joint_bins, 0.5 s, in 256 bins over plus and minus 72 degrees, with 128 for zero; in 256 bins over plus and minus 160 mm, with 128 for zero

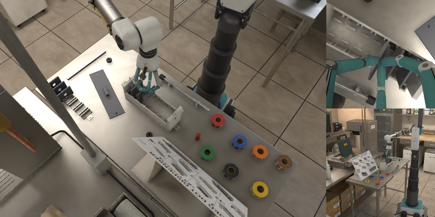R joints 60 55 -77 118 -116 83 -16, 407 -172 133, 11 2 -99, -21 -98 -4, 1, tips 0 -10 199, 4 4 199, -4 4 199. Torso joints 537. Base. Camera 871 145 998, -43 -23 -88, -49 87 1

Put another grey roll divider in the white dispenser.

127 129 127 134 120 128 133 0 128 128 128 128 128 128 128 128 128 128 128 128 128
